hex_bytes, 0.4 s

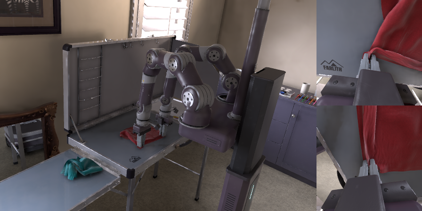R 110 774 1477, 1 100 0, -79 1 61, 8. L -11 772 1329, 1 100 0, 60 0 80, 8. Base. Camera 1580, 4 37 93, 99 -11 0

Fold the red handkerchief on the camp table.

7FA7AF8087F0802803C5380479F8067FB7F9805BAC800800800
